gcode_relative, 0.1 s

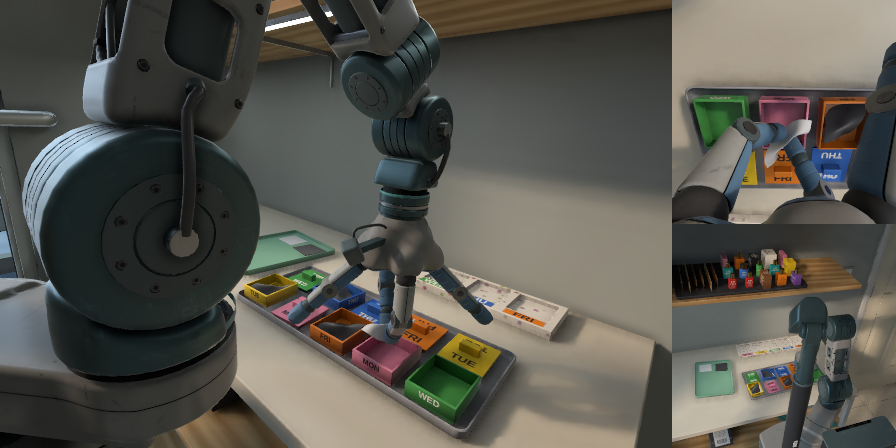R 451 -136 837, 0 0 -100, 67 75 0, 1, tips 0 -9 157, 126 0 136, 0 10 158, -128 0 134. Base. Camera 94 -367 1102, 69 66 -28, 70 -71 5

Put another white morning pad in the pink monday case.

G91 G1 X-0.2 Y0.1 Z-7.5 A0.0 B0.0 C0.0 S0.0
